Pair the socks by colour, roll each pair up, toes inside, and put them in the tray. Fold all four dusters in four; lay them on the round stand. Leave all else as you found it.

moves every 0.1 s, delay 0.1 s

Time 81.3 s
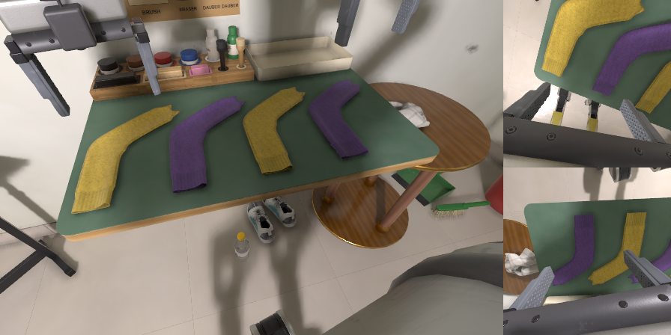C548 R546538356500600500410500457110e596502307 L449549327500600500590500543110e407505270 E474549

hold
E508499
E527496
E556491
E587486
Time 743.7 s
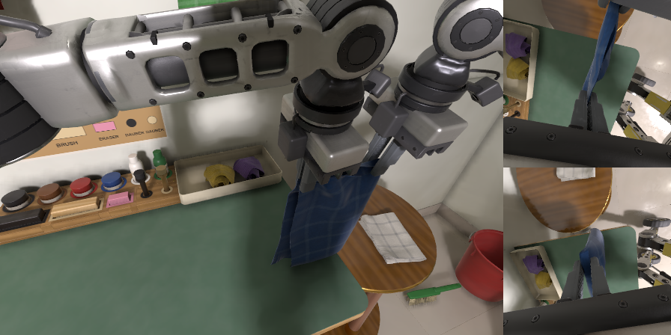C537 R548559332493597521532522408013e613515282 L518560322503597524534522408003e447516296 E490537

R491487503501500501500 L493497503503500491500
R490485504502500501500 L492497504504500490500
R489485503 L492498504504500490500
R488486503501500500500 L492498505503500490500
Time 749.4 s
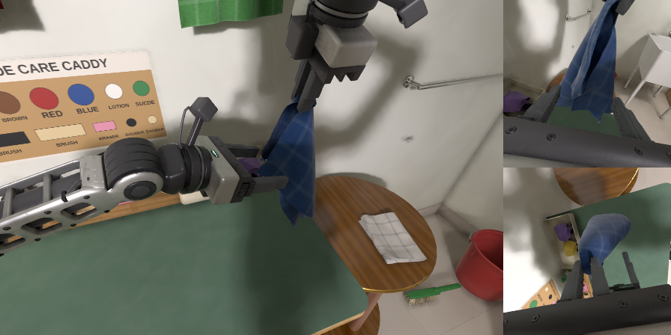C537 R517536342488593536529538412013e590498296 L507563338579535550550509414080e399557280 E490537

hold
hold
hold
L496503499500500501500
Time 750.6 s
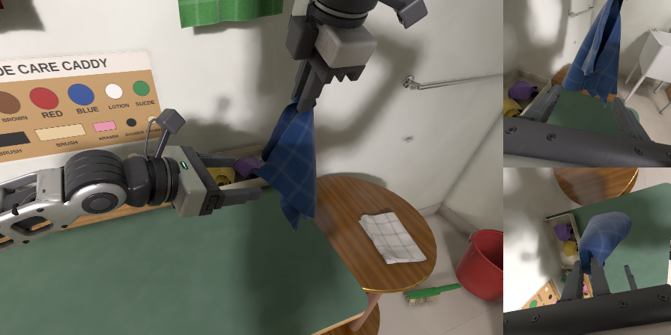C537 R517536342488593535529538412013e590498296 L495566335579537550550509414080e390555272 E490537

hold
hold
hold
hold
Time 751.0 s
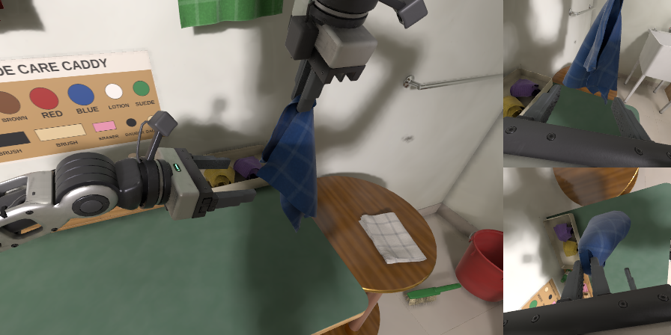C537 R517536342488593536529538412013e590498296 L494567334579537550550509414080e388554270 E490537

hold
hold
hold
hold
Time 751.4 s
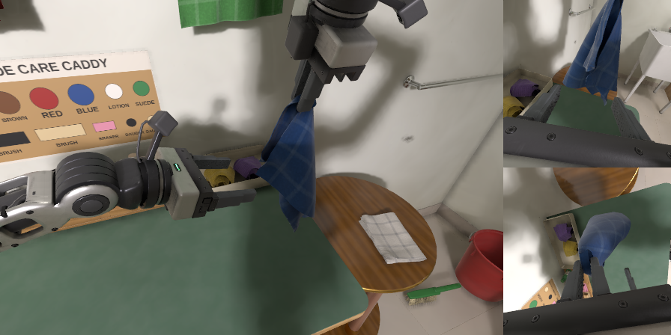C537 R517536342488593536529538412013e590498296 L494567334579537550550509414080e389554270 E490537

hold
hold
hold
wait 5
R500500500501500498500
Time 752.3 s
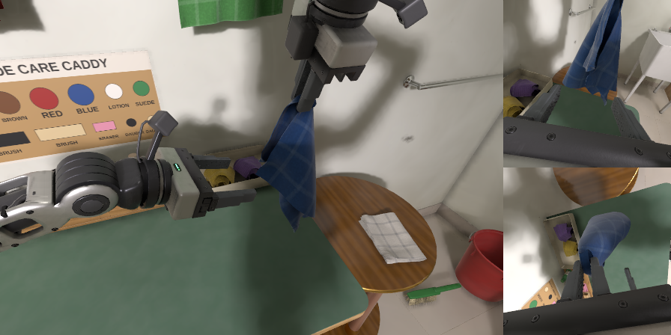C537 R517536342488593536529538412013e590498296 L494567334579537550550509414080e389554270 E490537

R501501500502500495500
R501501500502500492500
R501501501503500490500
R501501501504500489500
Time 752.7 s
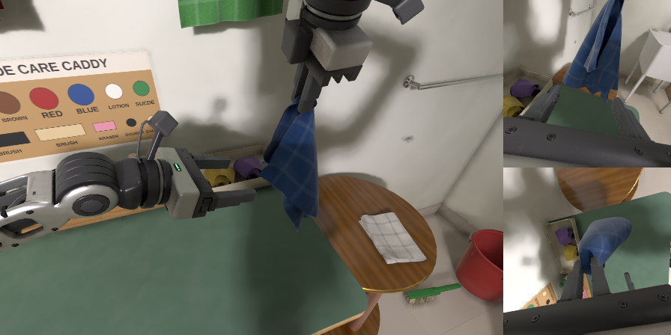C537 R518537342498592539533537413013e586496297 L494567334579537550550509414080e389554270 E490537

R501502500503500488500
R501501500503500487500
R501501501504500488500
R501500501504501488500
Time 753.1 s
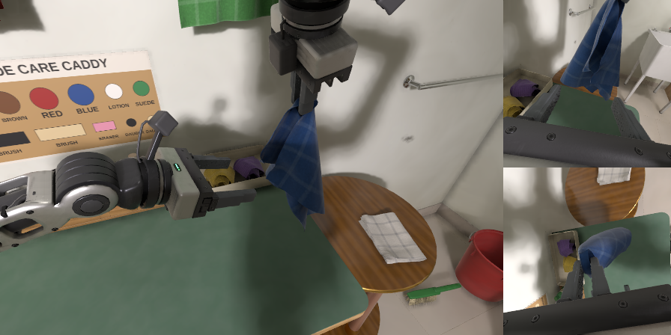C537 R518537342513590543539535415013e581493298 L494567334579537550550509414080e389554270 E490537

R501500500504501488500
R500501500504500488500e482490500
R501501500503500488500
R501500500503500488500
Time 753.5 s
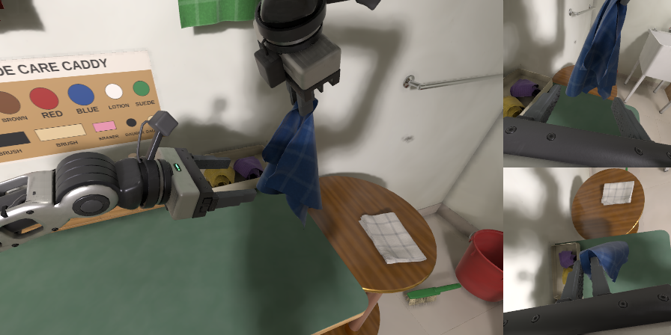C537 R518538342529583547545532417013e574489298 L494567334579537550550509414080e389554270 E490537

R500500501504500488500
R501500500504500488500
R500500500503500489500e482491496
R500500500502500491500e484489494
